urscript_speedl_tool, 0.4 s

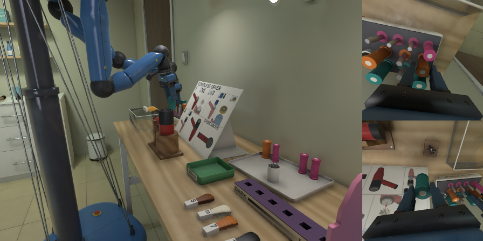R -55 186 1137, 17 98 13, -54 -2 84, 39. L -36 266 1448, 12 99 6, -46 0 89, 38. Base. Camera 377, -1 26 97, 100 3 0

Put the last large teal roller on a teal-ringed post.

speedl(in_tool([-0.022, 0.015, -0.018, 0.00, 0.00, 0.00]), a=5) # right
rq_move(158) # right
speedl(in_tool([-0.002, 0.001, -0.039, 0.00, 0.00, 0.00]), a=5) # left
rq_move(154) # left
set_base([0.000, 0.000, 0.000])
